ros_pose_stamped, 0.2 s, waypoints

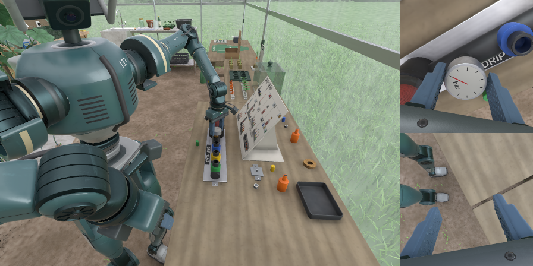R 381 -173 303, -6 43 -90, 99 16 1, 66. L 238 430 101, 0 0 -100, -30 -95 0, 51. Base. Camera 579 -326 648, -41 72 -56, 87 49 -1
right_pose: {position: {x: 0.3812, y: -0.1733, z: 0.3032}, orientation: {x: -0.632, y: -0.743, z: -0.145, w: 0.166}}
right_gripper: {position: 0.0656}
left_pose: {position: {x: 0.2381, y: 0.4299, z: 0.1010}, orientation: {x: 0.988, y: -0.153, z: 0.001, w: 0.000}}
left_gripper: {position: 0.0507}
base: {forward: 0.0000, left: 0.0000, turn_left: 0.000}

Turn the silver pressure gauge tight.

right_pose: {position: {x: 0.3812, y: -0.1736, z: 0.3034}, orientation: {x: -0.632, y: -0.743, z: -0.146, w: 0.166}}
left_pose: {position: {x: 0.2381, y: 0.4299, z: 0.1010}, orientation: {x: 0.941, y: -0.338, z: 0.001, w: -0.004}}
left_gripper: {position: 0.0401}
base: {forward: 0.0001, left: 0.0000, turn_left: 0.000}
